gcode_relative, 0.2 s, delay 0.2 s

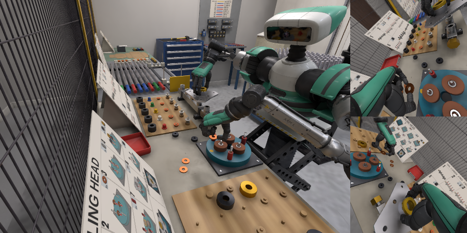R 406 -167 155, 0 1 -100, 90 44 0, 39, tips 15 19 124, 23 73 125, 7 74 125, -10 43 55, -22 42 51. L 498 123 92, -1 0 -100, -63 77 0, 13, tips 17 -27 106, 17 -67 108, 6 -44 68, -10 -41 60, -22 -40 55. Base. Camera 805 591 480, -29 -83 -48, -95 32 1

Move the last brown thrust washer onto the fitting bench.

T1 G91 G1 X0.0 Y0.0 Z0.0 A0.0 B0.0 C0.0 S24.3
T2 G91 G1 X43.0 Y18.0 Z-7.0 A-0.2 B-0.1 C5.1 S0.0
T2 M100 (thumb) 0.8 -1.4 -0.2
T2 M100 (index) 1.0 1.4 0.0
T2 M100 (middle) 0.0 0.0 -1.1
T2 M100 (ring) 0.1 0.1 -1.2
T2 M100 (little) 0.6 -0.1 -1.0
